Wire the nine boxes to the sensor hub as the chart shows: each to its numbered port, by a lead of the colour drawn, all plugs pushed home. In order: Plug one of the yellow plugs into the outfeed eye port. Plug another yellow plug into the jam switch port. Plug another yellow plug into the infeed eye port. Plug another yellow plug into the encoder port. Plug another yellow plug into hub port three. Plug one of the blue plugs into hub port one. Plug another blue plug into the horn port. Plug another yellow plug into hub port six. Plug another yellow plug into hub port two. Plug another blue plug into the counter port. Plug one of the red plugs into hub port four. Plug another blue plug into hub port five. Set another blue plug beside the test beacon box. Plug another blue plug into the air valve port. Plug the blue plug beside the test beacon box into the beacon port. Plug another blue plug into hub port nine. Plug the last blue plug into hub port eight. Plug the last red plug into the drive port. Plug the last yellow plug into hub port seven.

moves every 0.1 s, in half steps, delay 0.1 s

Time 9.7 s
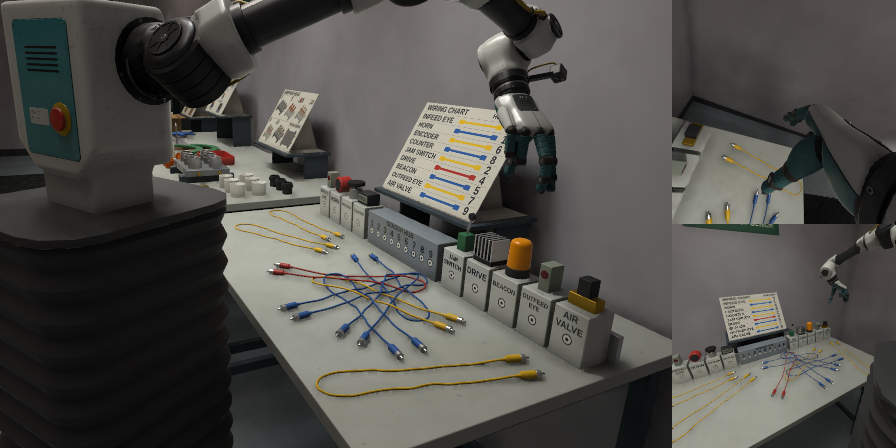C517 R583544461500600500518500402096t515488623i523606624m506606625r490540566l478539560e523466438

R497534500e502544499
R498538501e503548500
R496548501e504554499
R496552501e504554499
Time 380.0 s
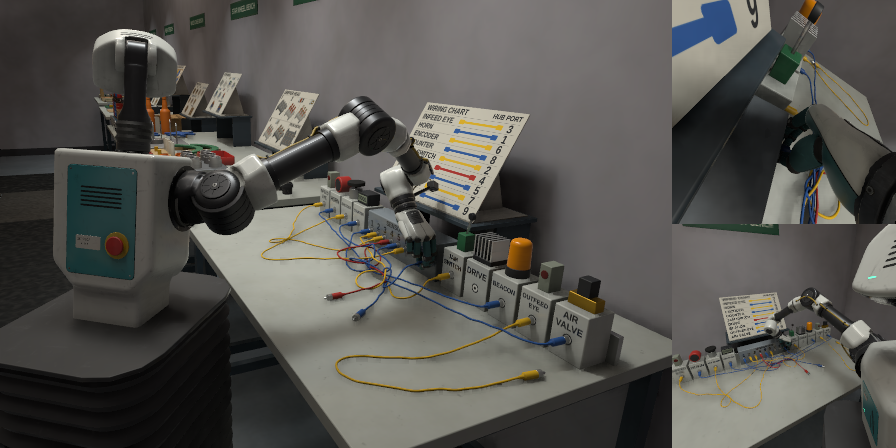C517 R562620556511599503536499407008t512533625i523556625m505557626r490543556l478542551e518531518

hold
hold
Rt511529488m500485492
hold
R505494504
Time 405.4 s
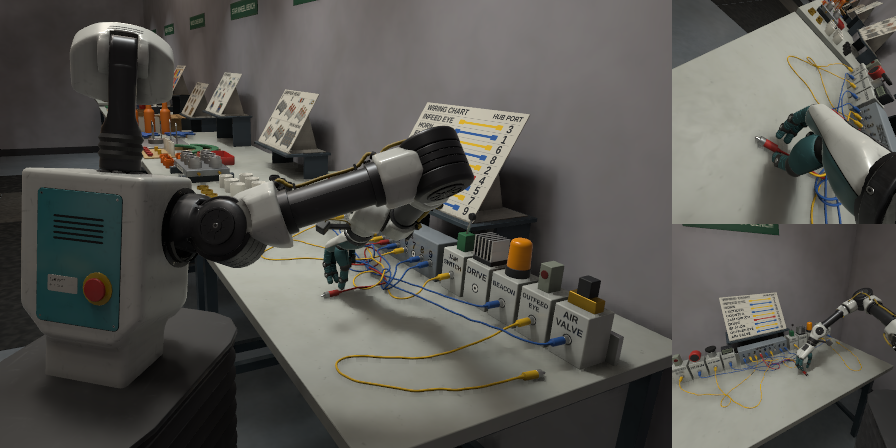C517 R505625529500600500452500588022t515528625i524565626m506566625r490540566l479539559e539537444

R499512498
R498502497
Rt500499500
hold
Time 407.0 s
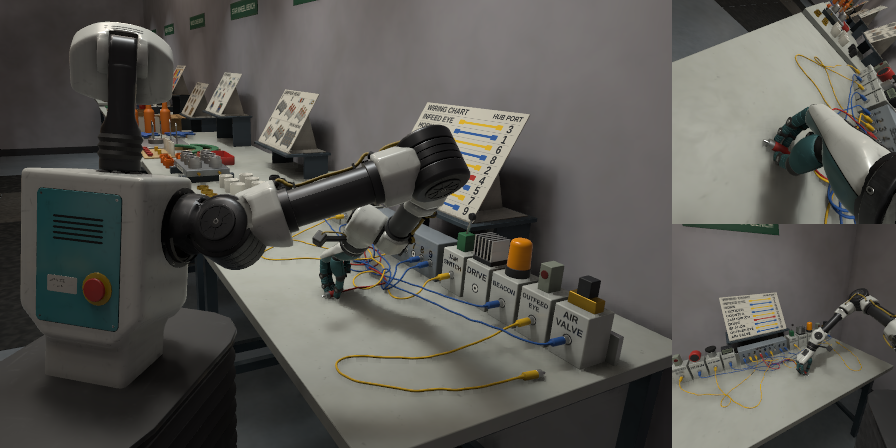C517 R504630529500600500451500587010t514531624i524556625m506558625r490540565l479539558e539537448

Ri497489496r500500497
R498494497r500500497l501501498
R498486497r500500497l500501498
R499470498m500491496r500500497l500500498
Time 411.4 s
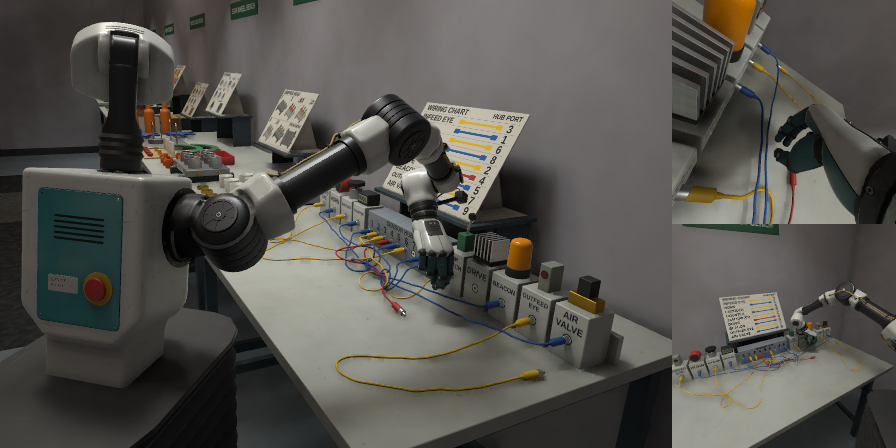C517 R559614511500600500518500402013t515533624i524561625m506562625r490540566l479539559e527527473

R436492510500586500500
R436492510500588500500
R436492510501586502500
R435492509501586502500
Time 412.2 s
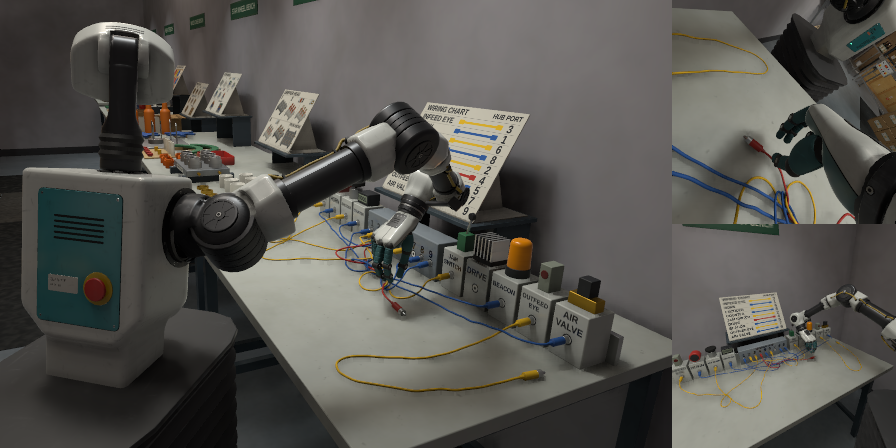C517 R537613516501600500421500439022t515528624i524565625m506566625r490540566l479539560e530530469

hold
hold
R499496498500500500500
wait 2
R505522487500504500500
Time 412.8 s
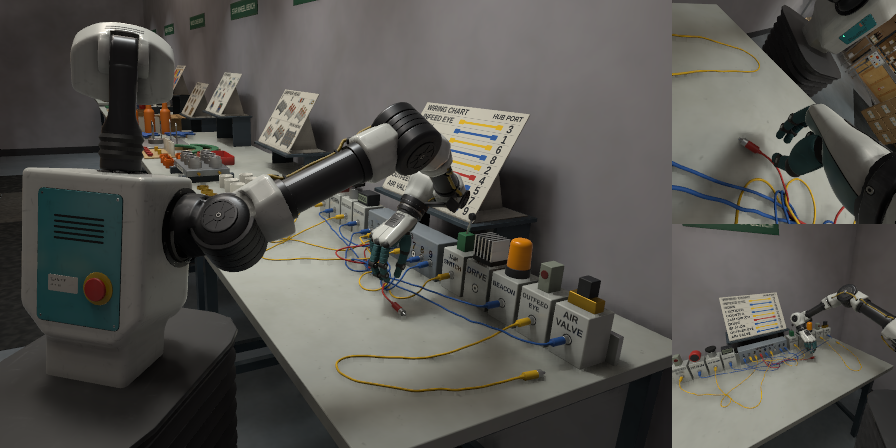C517 R536613516500600500418500443022t515528624i524565625m506566625r490540566l479539560e531530468

R512548475502508499500
R517570469502510499500
R515572472500508500500
R507556483500506500500
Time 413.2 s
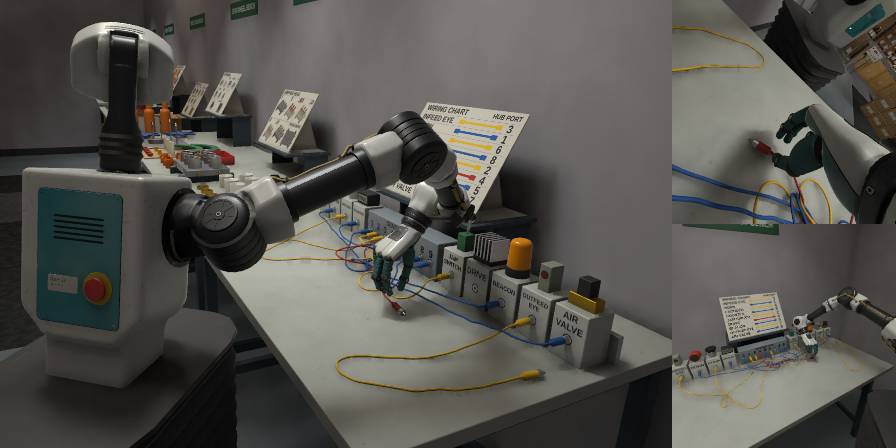C517 R538619513500600500416500446022t515528624i524565625m506566625r490540566l479539560e534535465

R501532492
R498510497
hold
hold
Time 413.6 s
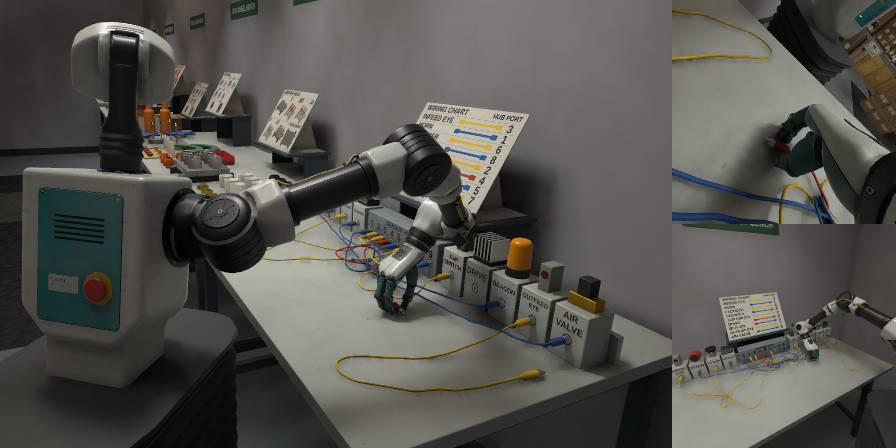C517 R540629510500600500414500449022t515528624i524565625m506566625r490540566l479539560e535539465

Rt500506500i500496500m500495500
hold
Ri500496500m500495500
Rt500507499i500496500m500495500
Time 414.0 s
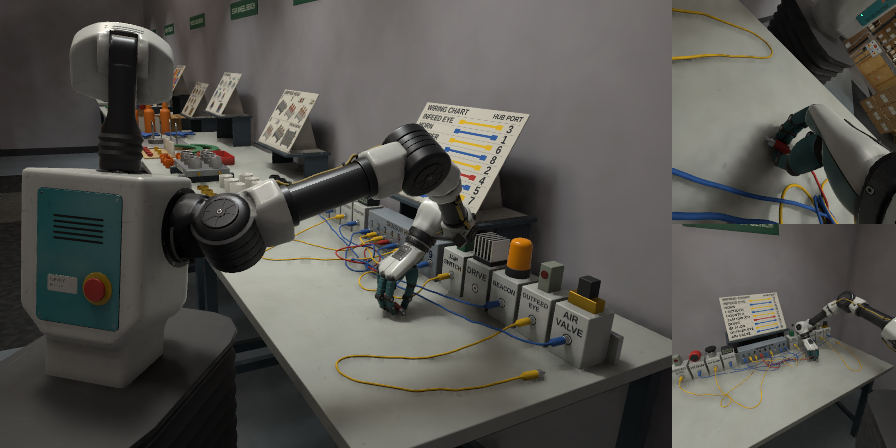C517 R540629510501600501414501449018t515529625i524562625m506562625r490540566l479539560e535539465

Rt500507499i500496500m500495500
Rt500507499i500495500m500495500
Rt500503499i500499500m500499500
Rt501511497i499497499m500497498r500500499l500500499
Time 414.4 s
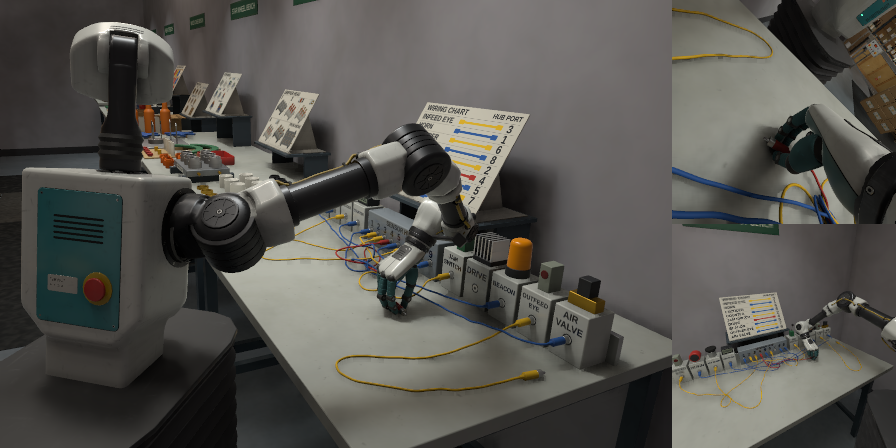C517 R540629510501600501414501449012t515531625i524559626m506558626r490540566l479539560e535539465

R496502498t502520493i498494497m499493496r500500497l501500497
Rt503524491i498491496m499491495
R496500498r500500497l501501497
R496494498t502521492i499490496m500490495r500500497l501500497
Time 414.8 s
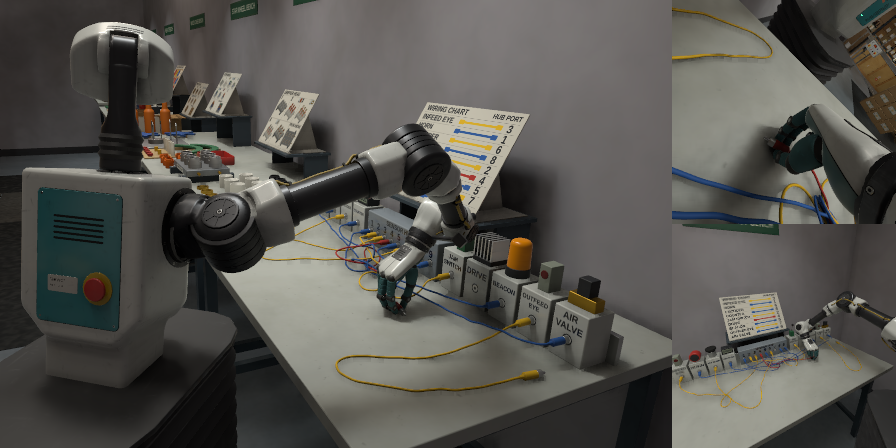C517 R540630510501600500414501449009t515534624i523558625m506557625r490540564l479539557e535539466

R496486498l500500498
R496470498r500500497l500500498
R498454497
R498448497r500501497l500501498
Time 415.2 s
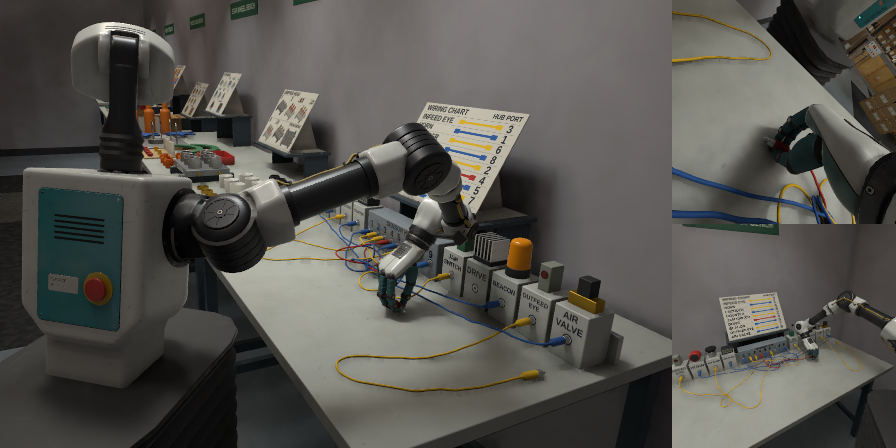C517 R540628510500600500414500449008t515534624i524558625m507557625r490540561l479539555e535538465

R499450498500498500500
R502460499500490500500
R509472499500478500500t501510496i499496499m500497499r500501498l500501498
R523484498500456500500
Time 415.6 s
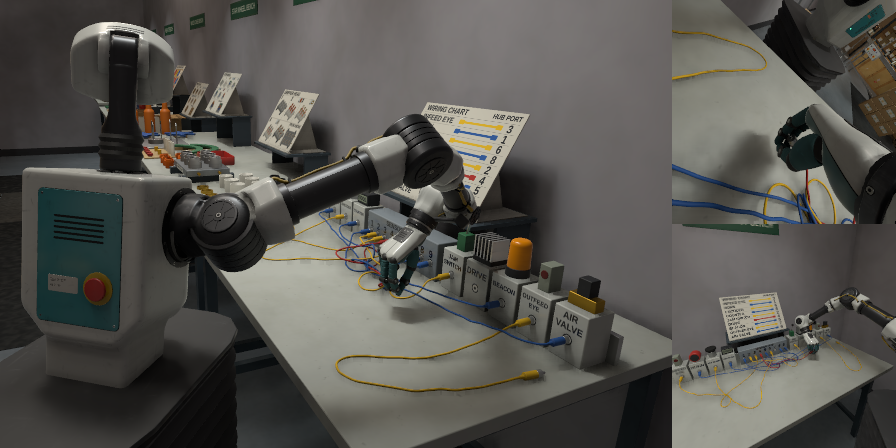C517 R540618510500600500415500447000t516545620i523553623m506551622r490541558l478540553e535534462

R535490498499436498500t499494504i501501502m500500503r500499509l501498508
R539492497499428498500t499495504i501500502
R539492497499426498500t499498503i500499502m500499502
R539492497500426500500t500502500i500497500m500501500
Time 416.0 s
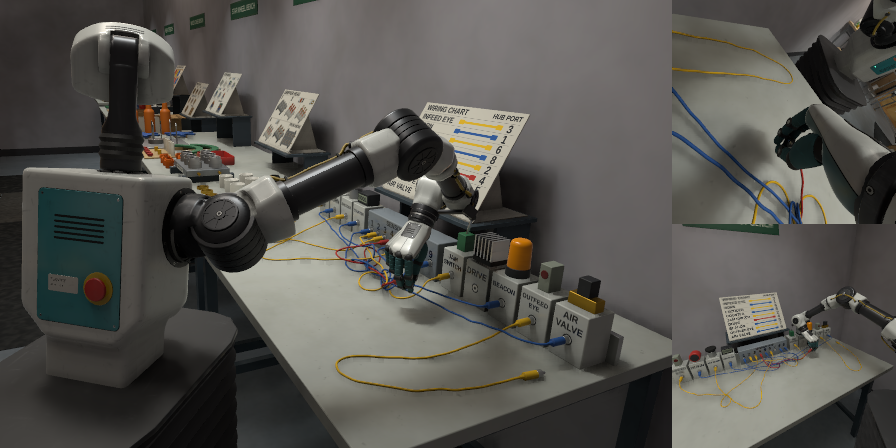C517 R546616510500600500437500423000t516542623i524554625m506552624r490540562l479539556e531533469

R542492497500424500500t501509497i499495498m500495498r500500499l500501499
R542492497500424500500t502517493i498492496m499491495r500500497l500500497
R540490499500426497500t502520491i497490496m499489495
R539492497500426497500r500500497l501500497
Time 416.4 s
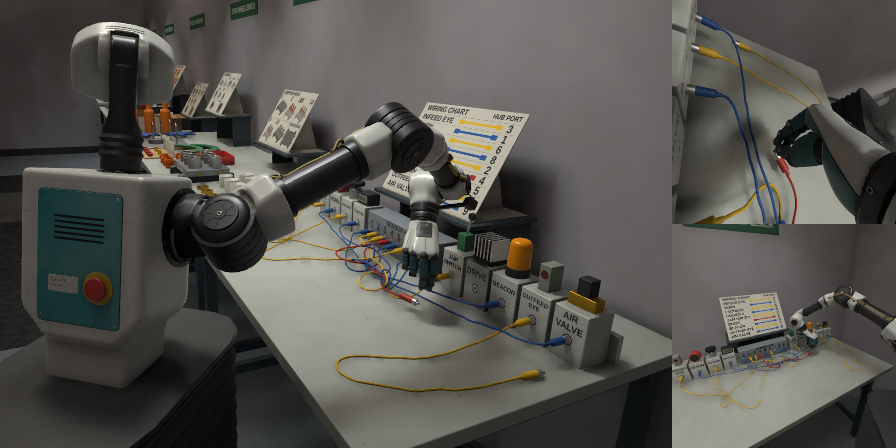C517 R556615510499600500491500400000t516544624i524551625m506550625r490540565l479539558e528530473

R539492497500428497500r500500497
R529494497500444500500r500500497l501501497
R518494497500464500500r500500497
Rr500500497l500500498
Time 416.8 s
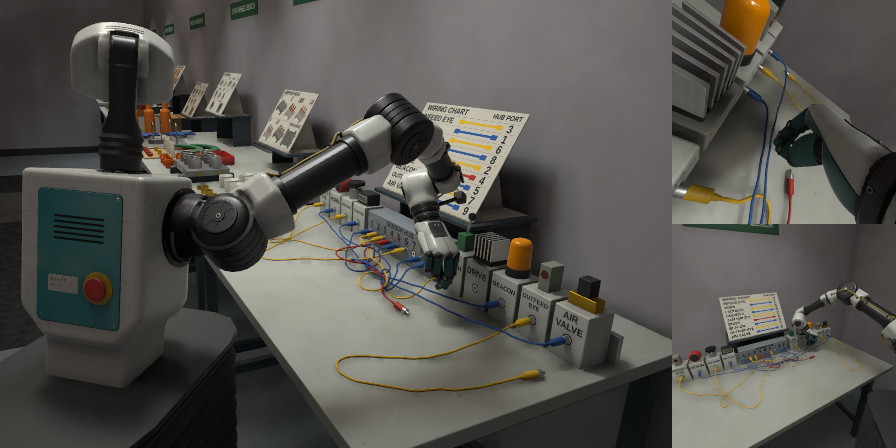C517 R564615510499600500538501407000t516544623i523552625m507549625r490540561l479539555e528526470

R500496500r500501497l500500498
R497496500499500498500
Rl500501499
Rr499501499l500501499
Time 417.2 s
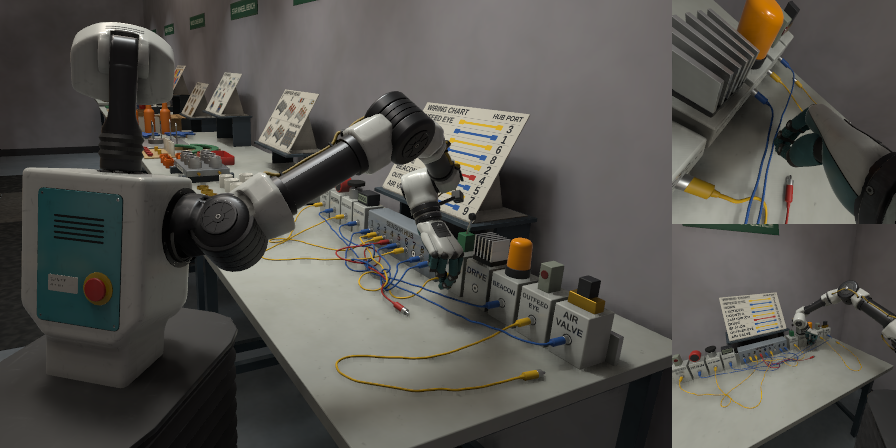C517 R565614510499600500544501410000t516544623i523552625m507549625r490541558l479540553e528526469

R494496499502506499500t501515493i499493496m498494496l500501500
R487494502502518499500t500503498i500502499m499503499r500500503l500500503
R473494507500538500500t499488500i501511500m500513500r500499504l501499507
R456494511500564500500t499483502i501513501m500515501r500499508l500499506
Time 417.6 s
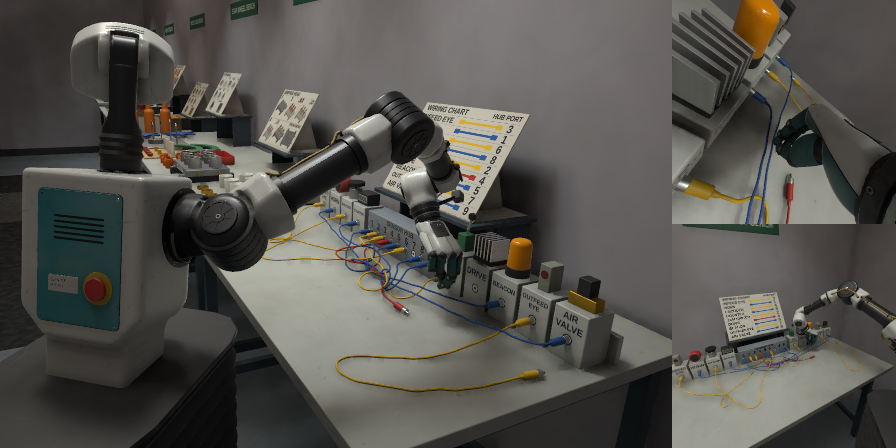C517 R564614510500600500540500408000t516545623i524553625m506550624r490541558l479541553e527526470

R446492513500582500500i500510501m500513502l500500503
R443492516500588500500t500492501m500506501r500500504l500500502
R442492514501590502500
R442492514501590502500
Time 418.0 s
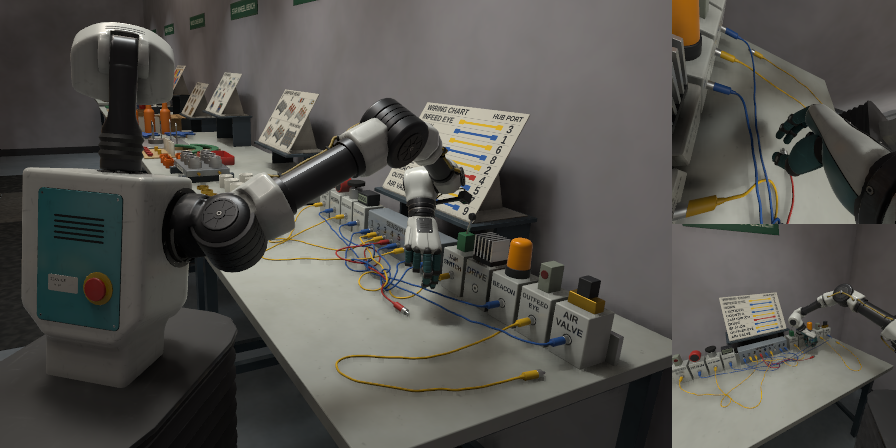C517 R554614513501600500489500401021t515529625i524565626m506565626r490540565l478540558e526529475

R442492514501590502500
R440492515501592502500l500499500
R448492512501578502500
R463492506501554502500
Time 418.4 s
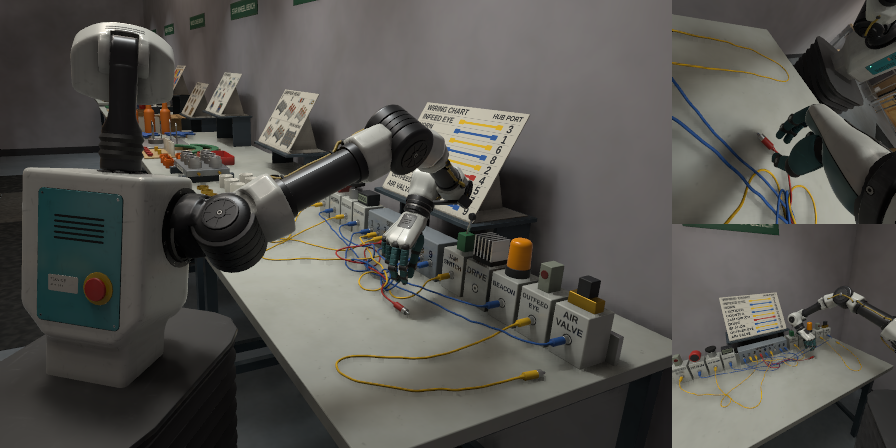C517 R544613516501600500439500421022t515528624i524565626m506566625r490540566l479540559e529532473

R478494503500532500500
R490496500500514500500
hold
hold
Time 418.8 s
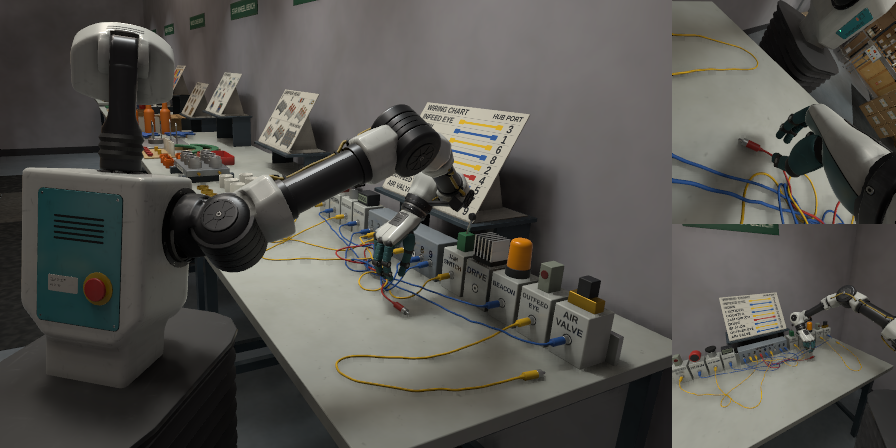C517 R538612517501600499415500447022t515528624i524565626m506566625r490540566l478539559e531531469

R497496500
hold
hold
R502522486502494499500
R509548474502490499500
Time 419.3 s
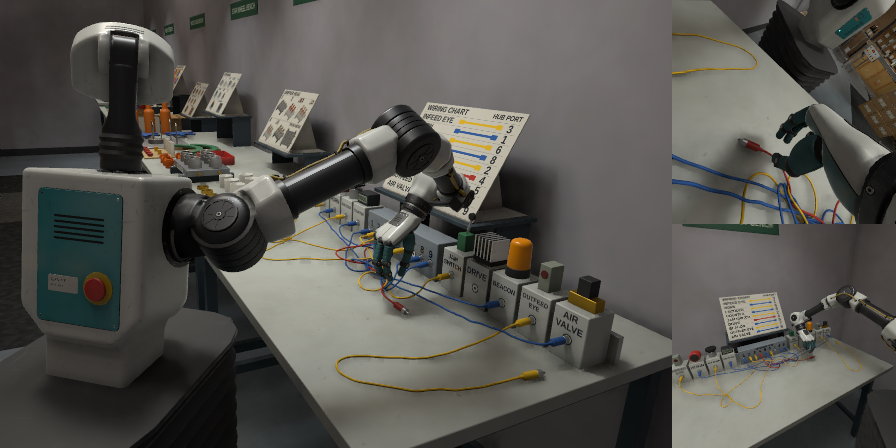C517 R538612517500600500415500447022t515528624i524565626m506566625r490540566l478539559e531531469

R511570468501488502500
R512572472501488502500
R506558481500492500500
R501534492
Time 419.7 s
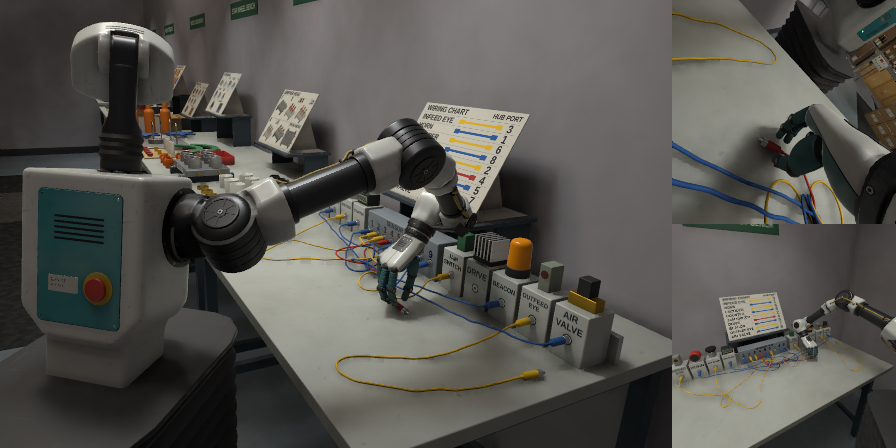C517 R540625512499600500420500441022t515528624i524565626m506566625r490540566l478539559e533537469

R498510497
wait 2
Ri500501500
hold
Rt500505500i500495500m500495500
hold
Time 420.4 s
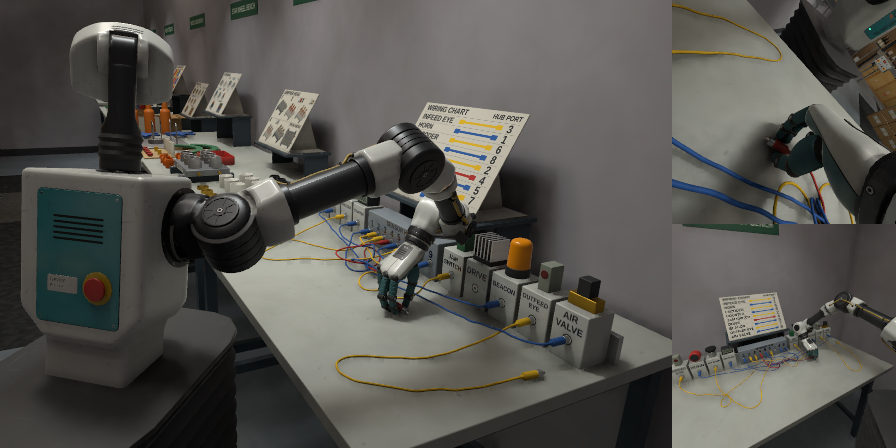C517 R541629511500600500420500439022t515528624i524565625m506566625r490540566l478539559e534539470

Rt500505500i500494500m500494500
Rt500505500i500494500m500494500
Rt500505500i500494500m500494500
Rt500501499i500493499m500499499
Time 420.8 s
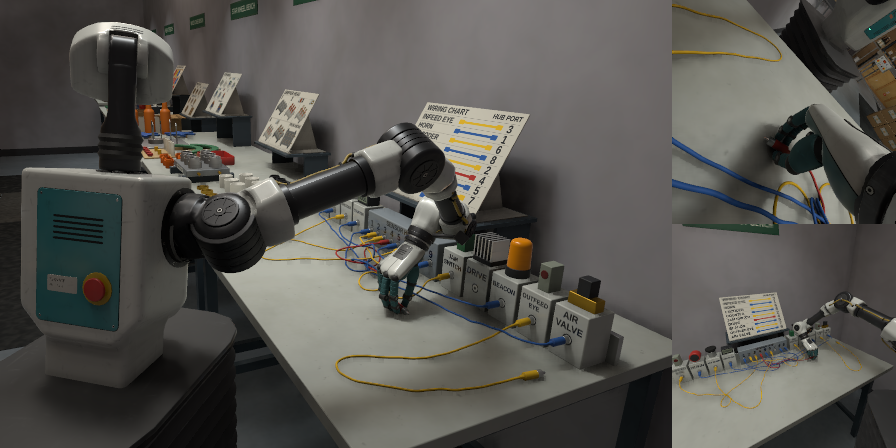C517 R541629511500600500420500439013t515531625i524560626m506559626r490540566l478539559e534539470

Rt500509497i499495498m500496498r500500499
Rt501517494i498493497m499493496r500500497l501501498
Rt503524492i498490496m499490495l501501497
Ri498490496r500500497
